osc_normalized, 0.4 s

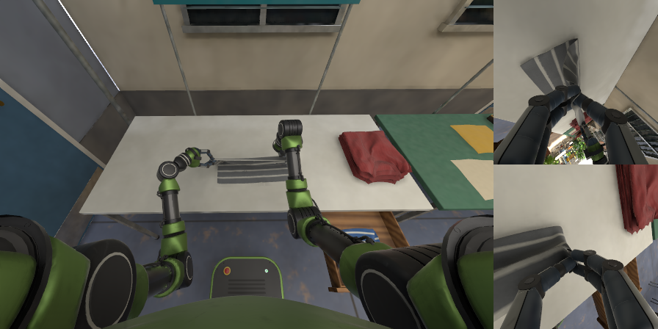R 617 -229 929, 12 -55 -83, -19 -83 52, 0, tips 0 -9 144, 12 2 145, -12 1 145. L 596 176 928, 42 -56 -71, 80 -14 58, 0, tips 0 3 144, 12 -2 147, -12 -3 148. Base. Head 0 55. Camera 98 0 1594, 58 0 -82, 0 -100 0

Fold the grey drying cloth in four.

[0.013, 0.000, -0.009, 0.000, 0.005, 0.000, 1.00, 0.000, 0.000, 0.000, 0.000, 0.000, 0.000, 0.000, 0.000, 0.000, 0.013, -0.004, -0.006, 0.000, 0.000, 0.000, 1.00, 0.000, 0.000, 0.000, 0.000, 0.000, 0.000, 0.000, 0.000, 0.000, 0.009, 0.000, 0.000, 0.000, 0.000]
